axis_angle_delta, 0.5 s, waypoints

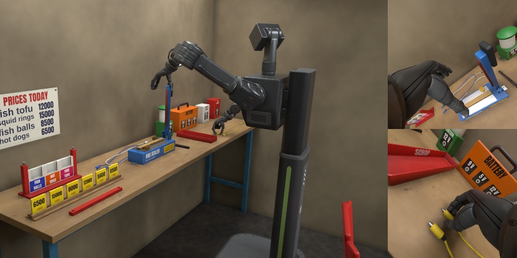R 454 -414 12, -1 5 -100, 98 19 0, 19, tips 13 23 105, 20 55 105, 5 55 105, -8 33 56, -17 33 50. L 560 102 353, 0 0 -100, -100 0 0, 81, tips 13 10 103, 18 -89 104, 3 -90 105, -11 -90 102, -24 -88 86. Base. Camera -378 1638 627, 43 -87 -26, -89 -45 4

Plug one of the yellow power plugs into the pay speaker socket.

right position: -0.1 0.0 0.0; gripper: 0.8; thumb: 0.0 0.7 0.0; index: 0.0 -0.5 0.0; middle: 0.0 -0.6 0.0; ring: 0.0 0.0 -0.1; little: 0.0 0.0 0.0
left position: 0.0 0.0 0.0; rotation: -0.58 -0.82 -0.04 0.1
